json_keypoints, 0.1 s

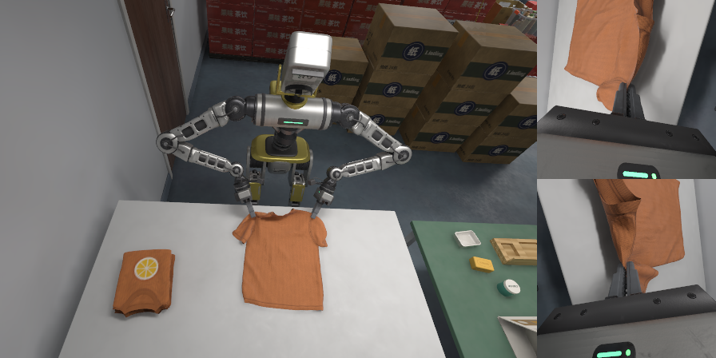R 315 -134 853, 62 37 -69, 74 -1 67, 4. L 311 135 852, 62 -38 -69, -74 0 -67, 3. Base. Camera 935 -180 1892, -62 9 -78, 2 99 10
{"right": {"points": [240.7, -179.2, 935.4, 306.5, -134.1, 845.0, 324.3, -134.3, 861.0]}, "left": {"points": [236.1, 180.7, 934.1, 302.4, 135.4, 844.2, 319.2, 135.4, 859.5]}, "base": [0.0, 0.0, 0.000]}

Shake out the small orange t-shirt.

{"right": {"points": [233.4, -179.7, 925.8, 301.6, -134.7, 837.0, 319.8, -134.8, 854.6]}, "left": {"points": [223.8, 180.5, 924.5, 292.1, 135.2, 835.9, 310.1, 135.1, 853.3]}, "base": [0.2, 0.0, 0.000]}
